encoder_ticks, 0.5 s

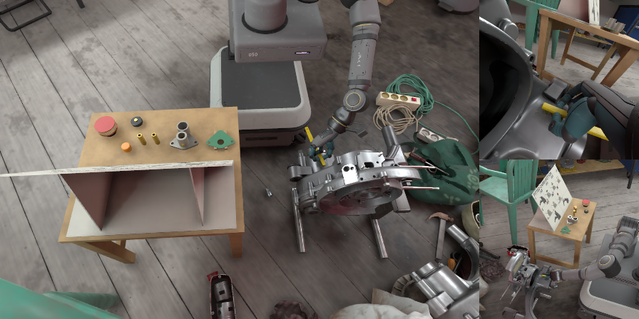R joints -87 96 -54 90 43 34 128, 459 168 302, 45 10 -89, 9 -99 -6, 1, tips 14 29 90, 16 47 92, 6 38 52. Torso joints 180. Base. Camera 881 -108 1099, -48 1 -88, 4 100 -1
1061,3139,1436,3077,2534,2432,3509,1,14,29,90,16,47,92,6,38,52,180,0,0,2048

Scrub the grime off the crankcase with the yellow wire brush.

1068,3143,1437,3067,2529,2432,3512,0,19,52,74,21,25,72,6,38,52,180,0,0,2048
